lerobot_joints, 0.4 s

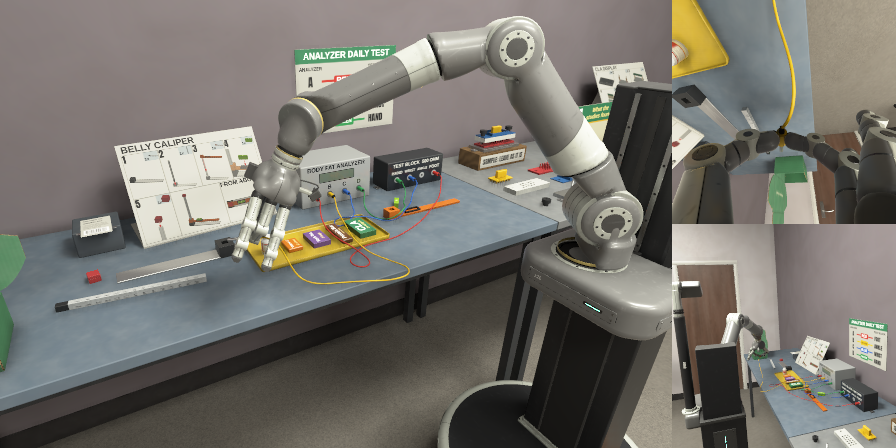R joints 37 31 7 84 -5 46 -122, 694 -362 170, 44 -12 -89, 28 96 1, 6, tips 0 -18 159, 30 102 174, 0 11 161, -30 97 175. Torso joints 665. Base. Camera 933 467 604, -43 -79 -43, -88 48 -1
{"j1.pos": 37.2, "j2.pos": 31.0, "j3.pos": 6.5, "j4.pos": 83.5, "j5.pos": -5.2, "j6.pos": 45.9, "j7.pos": -122.3, "grip.pos": 4, "thumb_x.pos": 0.0, "thumb_y.pos": -18.0, "thumb_z.pos": 158.9, "index_x.pos": 30.3, "index_y.pos": 101.7, "index_z.pos": 173.6, "middle_x.pos": 0.0, "middle_y.pos": 10.9, "middle_z.pos": 160.9, "ring_x.pos": -30.3, "ring_y.pos": 96.7, "ring_z.pos": 175.3, "t1.pos": 664.8, "forward.pos": 0.0, "left.pos": 0.0, "turn_left.pos": 0.0}

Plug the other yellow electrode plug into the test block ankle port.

{"j1.pos": 34.0, "j2.pos": 16.9, "j3.pos": -0.2, "j4.pos": 93.0, "j5.pos": -12.5, "j6.pos": 49.5, "j7.pos": -112.5, "grip.pos": 0, "thumb_x.pos": 0.0, "thumb_y.pos": -2.0, "thumb_z.pos": 148.6, "index_x.pos": 30.3, "index_y.pos": 97.9, "index_z.pos": 174.9, "middle_x.pos": 0.0, "middle_y.pos": -13.8, "middle_z.pos": 143.8, "ring_x.pos": -30.3, "ring_y.pos": 94.7, "ring_z.pos": 176.3, "t1.pos": 664.7, "forward.pos": 0.0, "left.pos": 0.0, "turn_left.pos": 0.0}
